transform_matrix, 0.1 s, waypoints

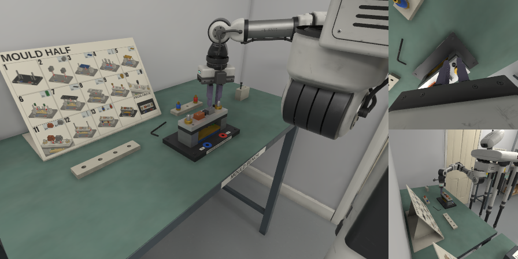R 604 -163 100, 1 0 -100, -44 -90 0, 18. Base. Camera 138 403 418, 60 -62 -51, -70 -71 4
matrix: 0.896 -0.445 0.008 0.604 -0.445 -0.896 0.000 -0.163 0.007 -0.004 -1.000 0.100; gripper: 0.018
base: 0.000 0.000 0.000

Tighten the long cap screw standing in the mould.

matrix: 0.973 0.233 0.005 0.604 0.233 -0.973 0.005 -0.158 0.006 -0.004 -1.000 0.100; gripper: 0.014
